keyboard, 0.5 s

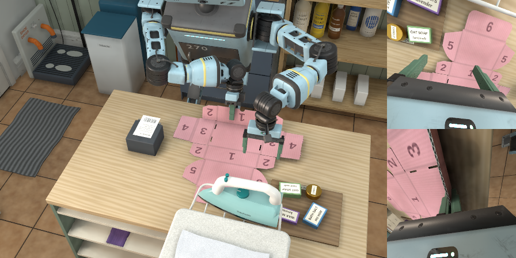R 112 1324 1308, -7 94 -34, 28 34 90, 3. L 196 1211 1014, -4 99 -14, -96 0 26, 110. Base. Camera 1363, -3 73 68, 100 4 0

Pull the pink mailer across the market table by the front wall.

R> a3 f9 w26 j2 x3
